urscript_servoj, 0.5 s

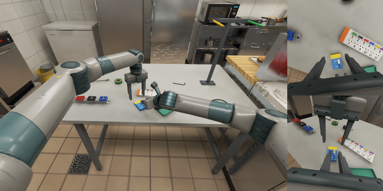R joints 72 17 -89 92 -146 47 -127, 742 113 70, 60 51 -62, 64 -77 0, 24. L joints 87 16 -95 48 92 -84 72, 791 173 65, -1 0 -100, 64 -77 0, 80. Torso joints 674. Camera 138 15 611, 76 13 -63, 17 -98 0
servoj([1.2627, 0.2994, -1.5604, 1.6107, -2.5501, 0.8230, -2.2249]) # right
rq_move(207) # right
servoj([1.5123, 0.2778, -1.6534, 0.8427, 1.5995, -1.4622, 1.2605]) # left
rq_move(96) # left
set_torso([0.674])

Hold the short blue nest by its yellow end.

servoj([1.2383, 0.2976, -1.5562, 1.5828, -2.5895, 0.7632, -2.2355]) # right
servoj([1.4957, 0.2698, -1.6532, 0.8277, 1.5867, -1.4437, 1.2812]) # left
